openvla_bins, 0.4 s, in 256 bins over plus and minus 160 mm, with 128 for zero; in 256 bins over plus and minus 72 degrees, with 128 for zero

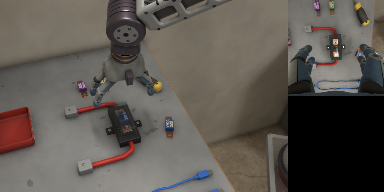R -55 -12 827, -8 53 84, 95 -21 23, 125, tips 18 -71 147, 18 70 147, -18 70 147, -18 -70 147. Base. Camera 715, 0 -71 -70

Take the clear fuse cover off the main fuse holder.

127 151 145 127 128 126 195 128 137 128 128 117 128 128 117 128 128 139 128 128 128 128
